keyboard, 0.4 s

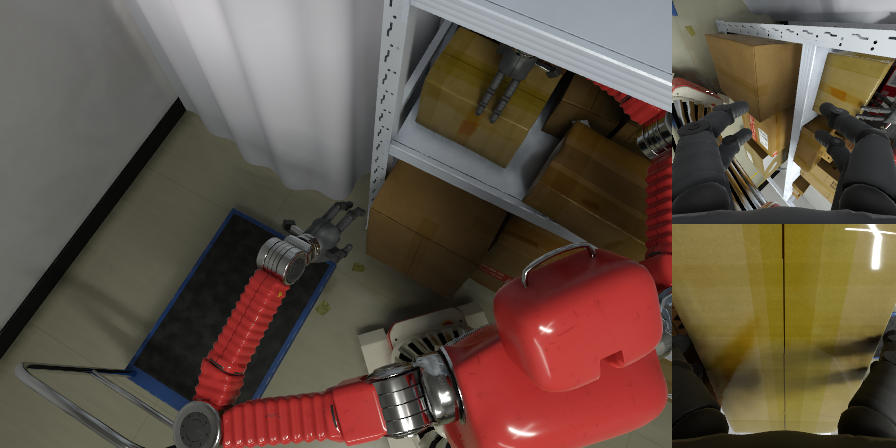R 371 1049 714, -4 100 4, -52 2 -85, 126, tips 19 -100 127, 18 105 127, -18 104 127, -18 -102 129. L -8 1077 367, 53 68 51, 32 -72 61, 79, tips 18 47 147, 18 -47 147, -18 -47 147, -18 47 147. Camera 2025, -3 94 33, 100 3 0

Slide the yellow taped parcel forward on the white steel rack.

R> d2 f8 w1 q3 index 0 -1 1 middle 0 -1 0
